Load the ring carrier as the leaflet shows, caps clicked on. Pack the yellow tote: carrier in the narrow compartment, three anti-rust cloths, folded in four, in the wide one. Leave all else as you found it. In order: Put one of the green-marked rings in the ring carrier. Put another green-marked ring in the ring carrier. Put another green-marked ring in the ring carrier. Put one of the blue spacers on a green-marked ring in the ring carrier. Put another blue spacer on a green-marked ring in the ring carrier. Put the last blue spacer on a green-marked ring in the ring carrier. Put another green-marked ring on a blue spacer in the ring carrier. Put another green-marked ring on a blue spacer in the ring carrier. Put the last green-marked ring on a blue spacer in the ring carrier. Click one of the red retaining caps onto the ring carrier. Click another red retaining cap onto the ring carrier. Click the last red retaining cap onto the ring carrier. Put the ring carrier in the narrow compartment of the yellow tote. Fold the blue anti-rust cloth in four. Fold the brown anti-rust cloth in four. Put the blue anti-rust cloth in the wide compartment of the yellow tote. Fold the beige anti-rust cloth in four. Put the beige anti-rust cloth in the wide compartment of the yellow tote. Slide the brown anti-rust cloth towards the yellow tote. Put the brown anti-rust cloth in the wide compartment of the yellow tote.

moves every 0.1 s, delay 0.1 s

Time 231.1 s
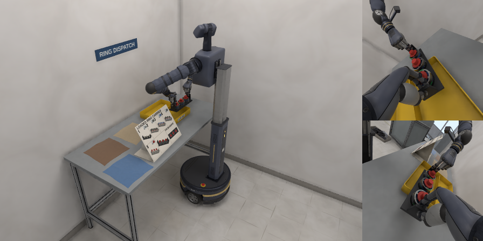C531 R517780840501600500446500416003t516539624i523557626m508557625r490542556l478541551e585684892 L480780782500600500446500416004t514460624i528442625m506442625r490457556l478458551e446699693

R461496503t505536479m496479488r500501500 L461496502
R461496499 L461496498
R461493497 L461494496
R460493497e466504494 L461494496
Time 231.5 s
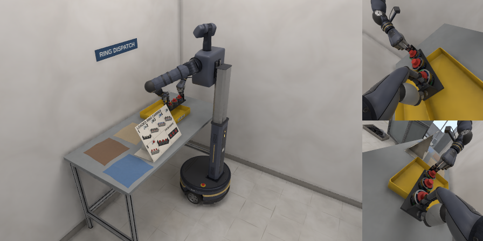C531 R501780842501600500446500416003t515539624i523557626m507557625r490543556l478541551e572688891 L463780783500600500446500416004t514460624i526442626m506442625r490457556l478458551e444696694

R460494498e466503493 L461495496
R461496498e467505491 L461497496
R461495497e468506489 L460497497t509463479i493523489
R461495497e468506488 L461496496
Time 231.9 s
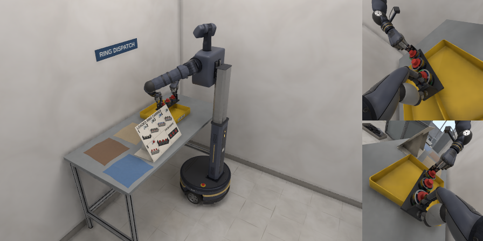C531 R484780840501600500446500416003t515539624i523557626m507557625r490543556l478541551e558690888 L447780781501600500446500416004t514460624i526442626m506442625r490457556l478458551e444696693

R461495497e468507486 L461496496
R462495497e470506485 L462496496
R465495498e472505485 L465496496
R470496498e476505486 L471498496
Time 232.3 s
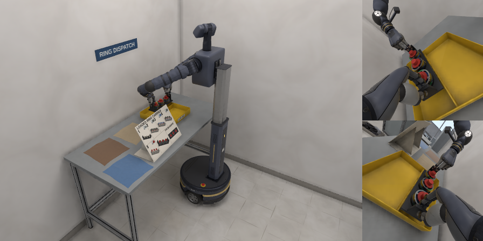C531 R467780839501600500446500416003t515539624i523557626m507557625r490543556l478541551e545694882 L430780780501600500445500416004t513460624i523442626m506442625r490457556l478458551e444697697

R477499499e481506487 L477500497
R485501499e487506490 L485502498
R493503500e491506493 L493503499
R499502501e496503497 L499502499
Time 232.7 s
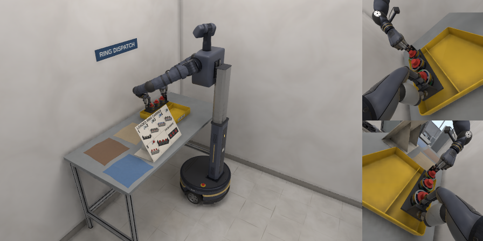C531 R458782838501600500446500416003t515539624i523557626m507557625r490543556l478541551e537697876 L421783779501600500445500416004t513460624i523442626m506442625r490457556l478458551e443699701

Re499500500 L501499499500499501500
R501496500
R501495500
hold
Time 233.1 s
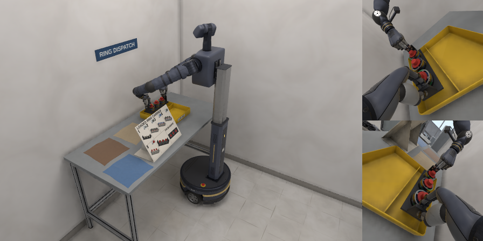C531 R458784838501600500446500416003t515539624i523557626m507557625r490543556l478541551e537698875 L421784779500600500446500416004t513460624i523442625m506442625r490457556l478458551e444700702

R501496501 L500497499
R501500501 L501501499t511463479m499520489
R501504501 L501505499
R501509500 L501510499
R501512500 L500513499
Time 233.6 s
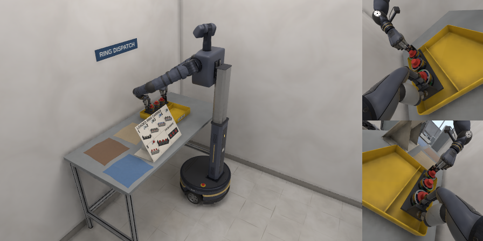C531 R458786838501600500446500416003t515539624i523557626m507557625r490543556l478541551e537700874 L422786779500600500446500416004t514460624i523442626m506442625r490457556l478458551e444701703

R501515500 L501516499
R500514501e496510492 L501515499
R501512500e496509493 L501512499
R501507500e497506495 L501508499
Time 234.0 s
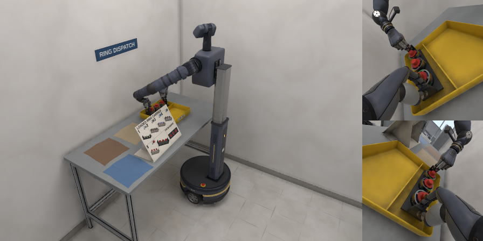C531 R458794838501600500446500416003t515539624i523557626m507557625r490543556l478541551e536705871 L422794779501600500446500416004t514460624i523442625m506442625r490457556l478458551e446706706

R501503500e498504497 L501504499
R500500501e498500499 L500501499
R500499500e498501499 L500500499
R500498501e498500500 L501499499
